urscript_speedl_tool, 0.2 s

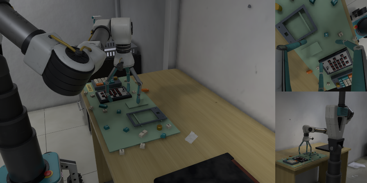R -60 473 848, 0 100 0, -79 0 61, 118, tips 0 -65 200, 57 33 199, -56 33 200. Base. Camera 528, -1 47 88, 100 2 0

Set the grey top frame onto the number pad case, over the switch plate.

speedl(in_tool([0.019, -0.070, 0.001, -0.03, -0.05, 0.04]), a=5)
rq_move(83)
set_thumb([0.000, 0.000, 0.000])
set_index([0.000, 0.000, 0.000])
set_middle([0.000, 0.000, 0.000])
set_base([0.000, 0.000, 0.00])
